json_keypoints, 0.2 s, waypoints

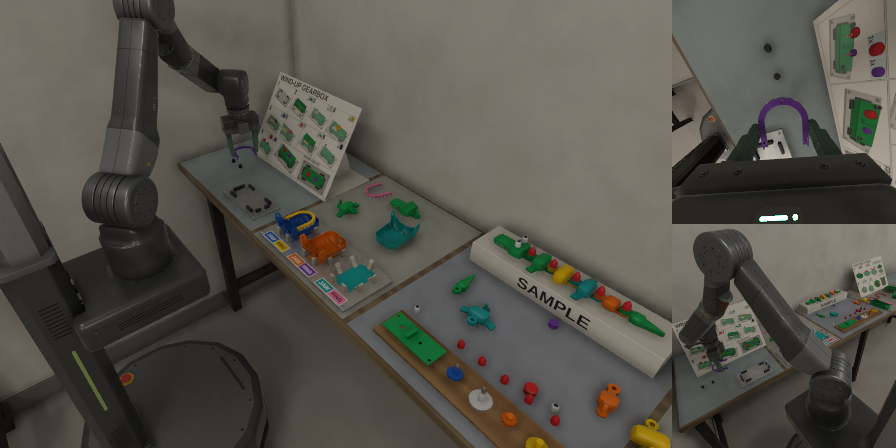R 504 275 99, 0 0 -100, 97 -23 0, 68. Base. Camera -87 -967 815, 49 63 -61, 78 -62 -1
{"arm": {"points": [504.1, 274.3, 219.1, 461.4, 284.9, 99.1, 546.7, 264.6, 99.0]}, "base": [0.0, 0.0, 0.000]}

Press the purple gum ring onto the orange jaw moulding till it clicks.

{"arm": {"points": [499.0, 211.1, 219.2, 463.4, 227.2, 99.3, 534.6, 195.6, 99.2]}}
